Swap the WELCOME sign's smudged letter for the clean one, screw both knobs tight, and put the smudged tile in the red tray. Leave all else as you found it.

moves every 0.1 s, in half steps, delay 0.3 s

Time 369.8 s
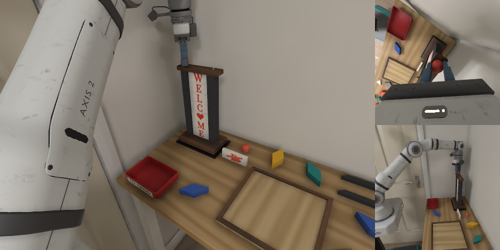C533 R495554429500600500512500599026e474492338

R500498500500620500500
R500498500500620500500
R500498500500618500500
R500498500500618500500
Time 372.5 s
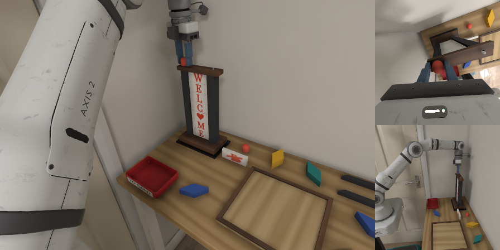C533 R495554429500600499570499428035e474492339

R499500498500380500500
R499498498500380500500
R500498500500380500500
R500498500500380500500
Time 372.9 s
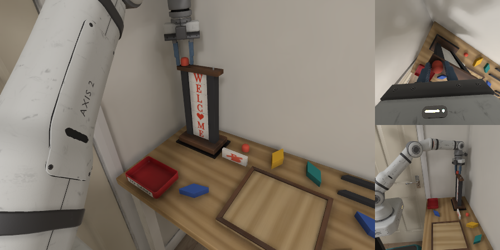C533 R495554429501600499600499494035e474492338

R500500500500378500500
R500500500500378500500
R500500500500380500500
R500500500500380500500
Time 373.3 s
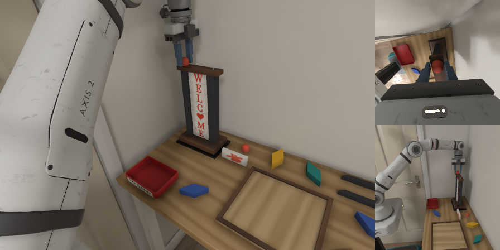C533 R495554429501600499563500577035e474492338

R500500500500380500500
R500500500500380500500
R499500498500380500500
R499498498500388500465
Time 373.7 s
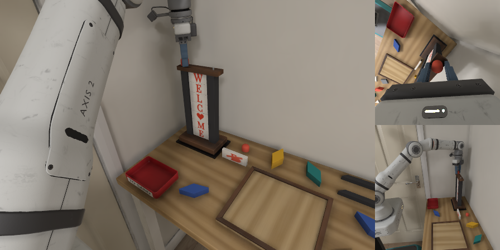C533 R495554429500600499494501600035e474492338

R500498500500426500500
hold
R500500500500494500500
hold
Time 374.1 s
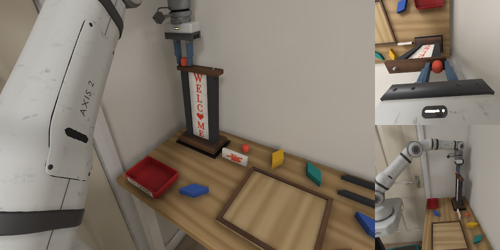C533 R495554429501600499422501563035e474492338

hold
hold
hold
R500500500500548500500
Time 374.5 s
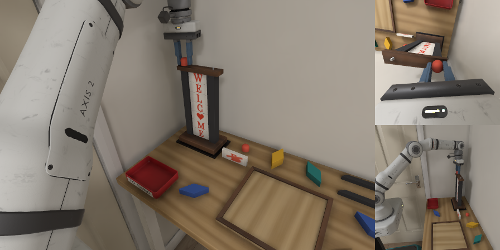C533 R495554429501600499410501543027e474492339

R500500500500594500500
R500500500500618500500
R500500500500618500500
R500500500500618500500
R500500500500620500500
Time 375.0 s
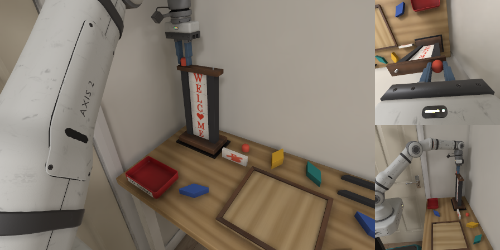C533 R495554429501600499427501569027e474492339

R500500500500620500500
R500500500500620500500
R500500500500620500500
R500500500500620500500
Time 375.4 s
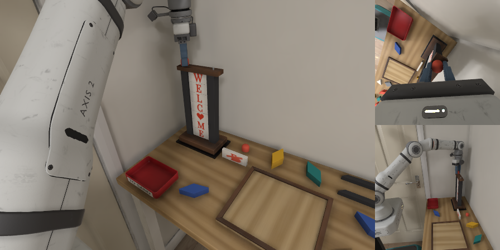C533 R495554429500600499501501600027e474492339

R500500500500618500500
R500500500500618500500
R500500500500620500500
R500500500500620500500
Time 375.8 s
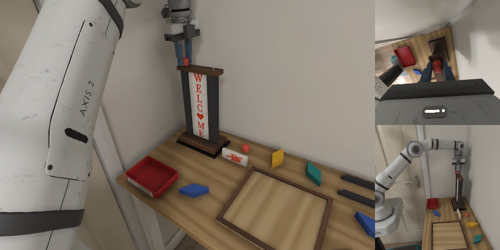C533 R495554429500600499575500566027e474492338

R500500500500620500500
R500500500500620500500
R500500500500620500500
R500500500500616500500
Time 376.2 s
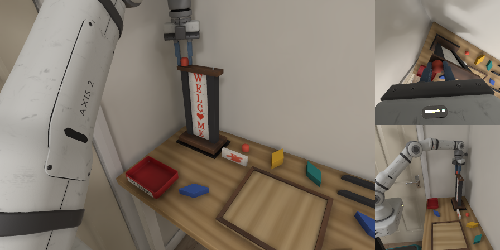C533 R495554429500600500599500488027e474492338

R500500500498608501500
R500500500498594501500
R500500500500572500500
R500500500500550500510
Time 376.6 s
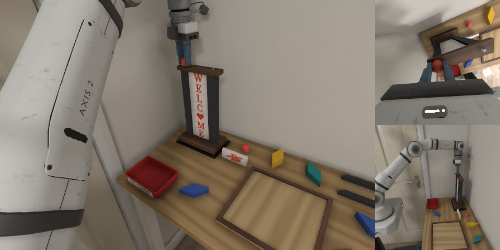C533 R495554429500600500550500414027e474491338

R500500500500526500508
hold
hold
hold
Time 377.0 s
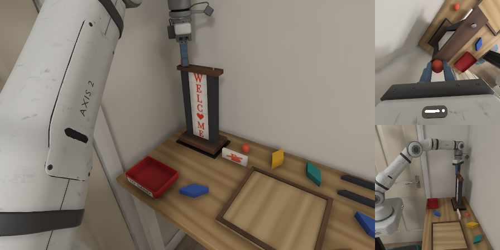C533 R495554429500600500506500400027e474492338

hold
R500500500500458500500
R500500500500416500500
R500500500500394500500
R499500498500392500500
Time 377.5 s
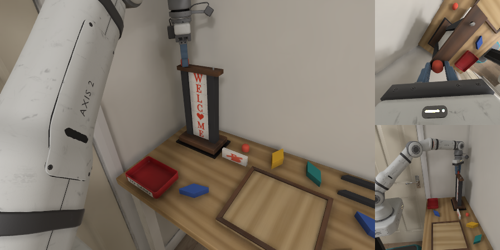C533 R495554429500600500505500400035e474492338

R499500498500390500500
R500498500500390500500
R500498500500392500500
R500500500500392500500
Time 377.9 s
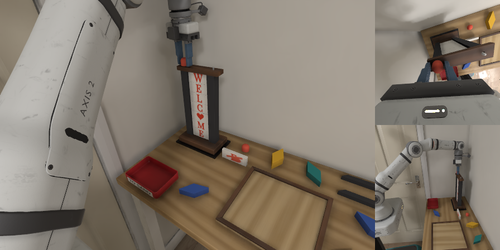C533 R495555429500600499572499430035e474492338

R500500500500390500500
R500500500502398499465
R500500500502434499500
R499498498500472500500
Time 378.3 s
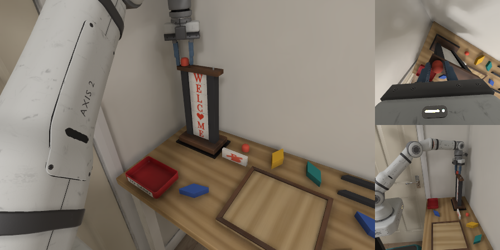C533 R495554429500600499600500499035e474492339

hold
hold
hold
hold
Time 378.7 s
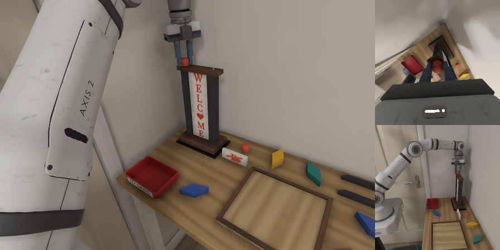C533 R495554429500600500593500538028e474492338

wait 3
R500496500
hold
hold
R500496500500538500500
R500496500500574500500
R500496500500594500500
R500496500500596500500
R499496498500598500500
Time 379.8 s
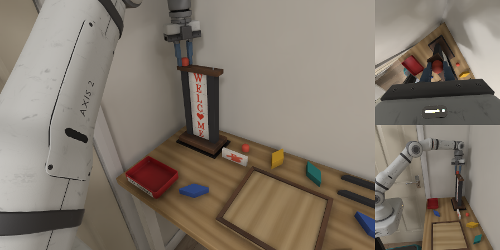C533 R495554429500600499595500530027e474492338

R499498498500596500500
R499498498500594500500
R499498498500592500500
R500498500500576500500
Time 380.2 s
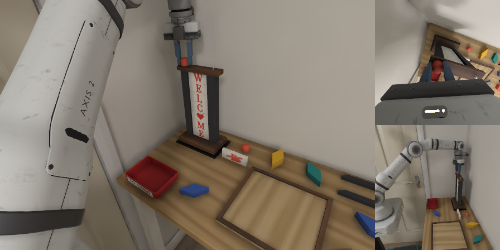C533 R495554429500600500594499466026e474492338

R500498500500554500500
R499498498500528500500
hold
hold
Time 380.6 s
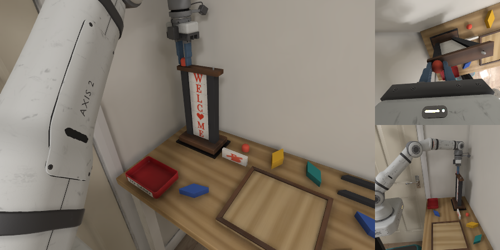C533 R495554429501600499558499419028e474492338

R497498499500500500516
hold
hold
R500500500
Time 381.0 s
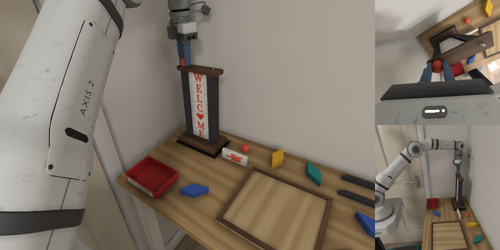C533 R495554429501600499548499412026e474492338

hold
hold
R499496498
R499484498
